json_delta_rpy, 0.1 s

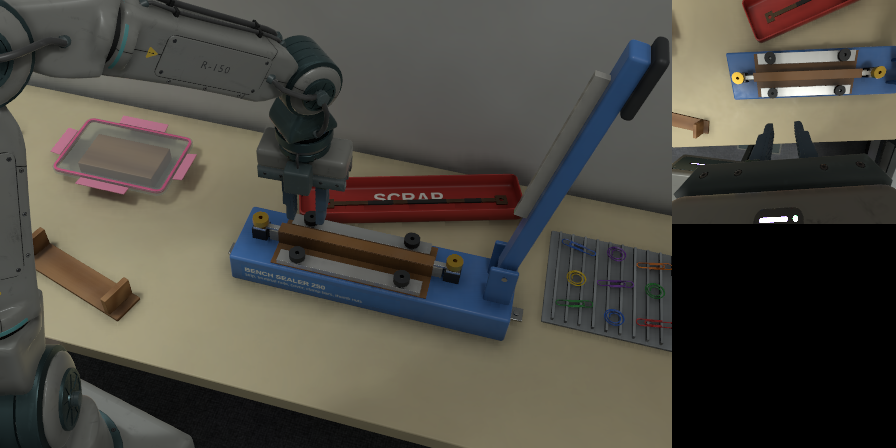R 455 -135 210, 1 0 -100, 25 -97 1, 29. Base. Camera -138 -466 951, 60 29 -75, 45 -89 2

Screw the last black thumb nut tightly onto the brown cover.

{"arm": {"position": {"x": -0.8, "y": -0.7, "z": 2.5}, "rotation": {"roll": 0.1, "pitch": -0.1, "yaw": 0.7}}}
